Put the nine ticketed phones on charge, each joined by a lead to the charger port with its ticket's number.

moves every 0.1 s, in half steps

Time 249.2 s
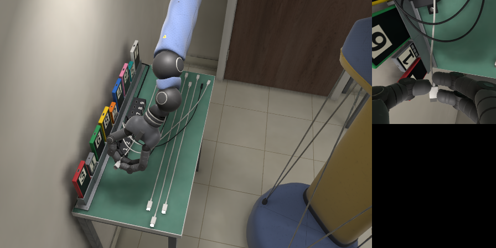C553 R456738392443573462580538454004t500484659i515506660m485515660e516639533

R502494518456550475500
R503496520456552473500
R503498522458552471500
R503496520458550471500
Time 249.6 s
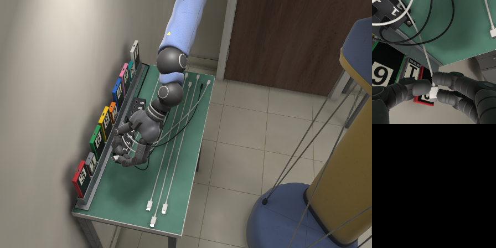C553 R456738397442571460557501418004t500484659i515506661m485515660e522643539

R502496518458552471500
R504496518458550471500
R505496520458552471500e521508521
R503496522456552473500e523508523
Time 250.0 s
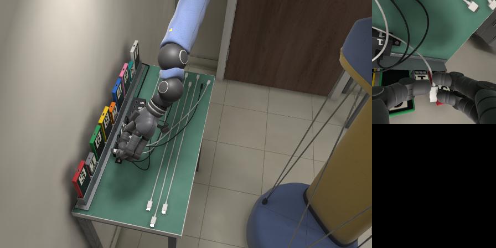C553 R456737401442571460520465408004t500484659i515506660m485515660e527646543

R503494522455550478500e528510527
R505498526455550482500e532514530
R506496527454550484500
R504496530454552484500
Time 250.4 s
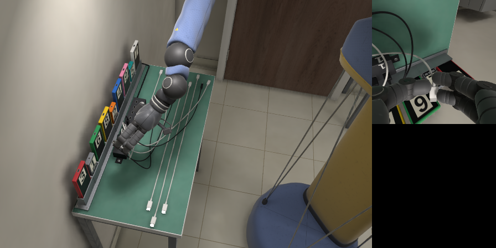C553 R456737406437566460481437425004t500484659i515506660m485515660e533649549

R504494530452552484500
R505496526452552484500
R505496526454552486500
R503496526454552486500e528522510
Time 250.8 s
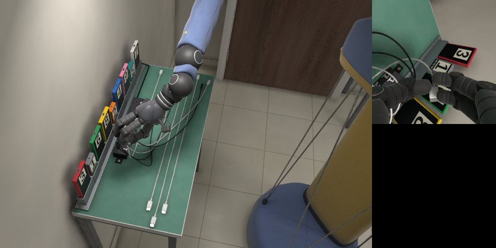C553 R456736412430561463451421463004t500484659i515506660m485515660e540653553

R506496527452552484500e526518511
R506496527452550486500
R508498531452550486500
R510502545448546491500
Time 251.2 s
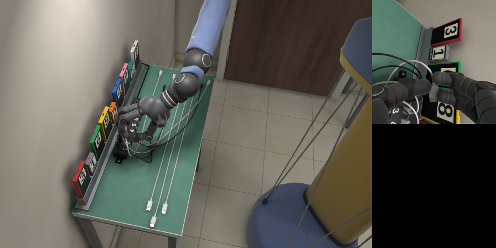C553 R457736419424557469437423512004t500484659i515506660m485515660e546658555

R516506558443544497500
R519510566442542502500e552520527
R521512568440542504500e551524521
R519512566440540504500
